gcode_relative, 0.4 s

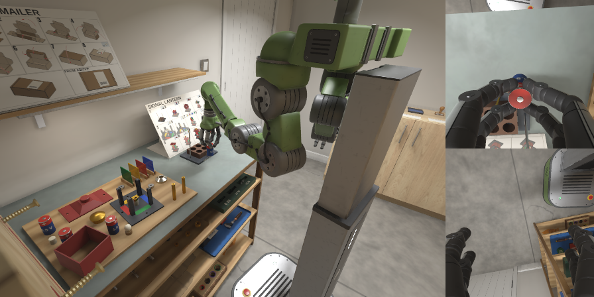R 167 -467 87, -1 0 -100, 0 100 0, 126, tips 18 -74 147, 18 74 147, -18 74 147, -18 -74 147. L 487 90 129, 0 0 -100, -12 99 0, 5, tips 19 11 145, 18 -10 145, -18 -12 145, -18 12 146. Base. Camera -250 723 635, 63 -61 -48, -69 -73 3

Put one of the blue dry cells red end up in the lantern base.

T1 G91 G1 X-1.2 Y0.8 Z0.7
T2 G91 G1 X-1.3 Y1.0 Z0.6 A0.0 B0.0 C0.0 S0.0
M100 (base) 20.3 -26.4 -2.9
